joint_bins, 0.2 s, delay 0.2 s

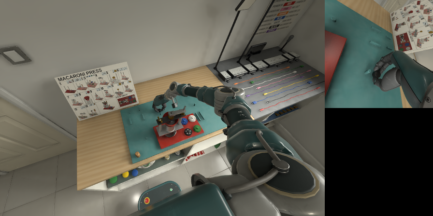R joints 55 37 -87 53 121 -43 -80, 583 -184 30, 0 0 -100, 34 94 0, 13, tips 15 32 123, 24 60 125, 6 60 125, -9 41 58, -21 40 53. Torso joints 854. Base. Camera 122 -30 764, 53 -20 -83, -36 -93 0

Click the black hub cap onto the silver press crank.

142 143 124 156 118 125 149 0 128 128 128 128 128 128 128 128 128 128 128 128 128 128 128 128 128 128 128
